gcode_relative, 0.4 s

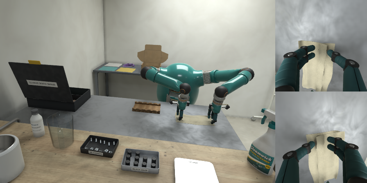R 486 -2 33, -28 -1 -96, -96 -4 28, 32, tips 0 -25 145, 12 24 147, -12 24 147. L 481 211 31, -27 -1 -96, 96 4 -27, 32, tips 0 25 145, 12 -24 147, -12 -24 147. Base. Camera 1613 -125 621, -92 -15 -36, -17 98 3

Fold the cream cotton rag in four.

T1 G91 G1 X-2.5 Y-2.6 Z-5.5 A0.5 B-11.7 C0.0 S32.4
T2 G91 G1 X-2.8 Y3.3 Z-5.4 A0.7 B-11.9 C0.0 S32.4
